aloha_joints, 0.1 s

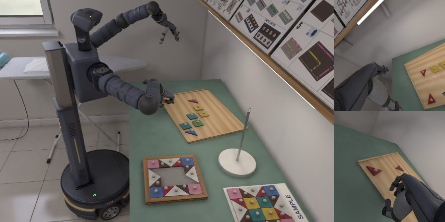R joints 90 75 -106 137 42 -57 65, 437 -241 864, 4 1 -100, 98 20 4, 13, tips 18 27 107, 17 67 108, 7 44 74, -10 40 66, -21 39 60. L joints 118 -1 -74 68 76 -101 67, 538 -91 1218, 0 0 -100, -100 0 0, 96, tips 15 12 123, 21 -106 124, 4 -106 125, -13 -107 122, -28 -104 102. Torso joints 624. Base. Camera -251 -1422 1740, 42 72 -56, 87 -49 2
[2.067, -0.025, -1.299, 1.189, 1.323, -1.766, 1.170, 1.00, 0.015, 0.012, 0.123, 0.021, -0.106, 0.124, 0.004, -0.106, 0.125, -0.013, -0.107, 0.122, -0.028, -0.104, 0.102, 1.564, 1.311, -1.850, 2.385, 0.735, -1.002, 1.131, 0.14, 0.018, 0.027, 0.107, 0.017, 0.067, 0.108, 0.007, 0.044, 0.074, -0.010, 0.040, 0.066, -0.021, 0.039, 0.060, 0.624, 0.000, 0.000, 0.000]

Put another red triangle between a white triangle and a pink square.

[2.067, -0.025, -1.299, 1.188, 1.324, -1.767, 1.169, 1.00, 0.015, 0.012, 0.123, 0.021, -0.106, 0.124, 0.004, -0.106, 0.125, -0.013, -0.107, 0.122, -0.028, -0.104, 0.102, 1.561, 1.111, -1.833, 2.313, 0.713, -1.083, 1.267, 0.14, 0.017, 0.027, 0.107, 0.017, 0.067, 0.108, 0.007, 0.044, 0.074, -0.010, 0.040, 0.066, -0.022, 0.039, 0.059, 0.624, 0.000, 0.000, 0.000]
